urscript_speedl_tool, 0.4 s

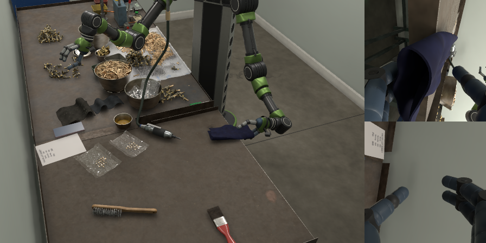R -521 931 1538, -56 39 -73, -24 -92 -31, 45, tips 0 -32 145, 12 31 146, -12 31 146. L 339 1287 1461, -91 32 -25, -31 -95 -9, 44, tips 0 47 146, 12 -14 146, -12 -14 147. Camera 1286, 2 64 77, 100 -2 0

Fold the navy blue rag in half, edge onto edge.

speedl(in_tool([0.000, 0.000, 0.000, 0.00, 0.00, 0.00]), a=5) # right
rq_move(163) # right
set_thumb([0.000, 0.000, 0.000]) # right
set_index([0.000, 0.000, 0.000]) # right
set_middle([0.000, 0.000, 0.000]) # right
speedl(in_tool([0.002, 0.000, 0.002, 0.00, 0.00, 0.00]), a=5) # left
rq_move(164) # left
set_thumb([0.000, 0.000, 0.000]) # left
set_index([0.000, 0.000, 0.000]) # left
set_middle([0.000, 0.000, 0.000]) # left
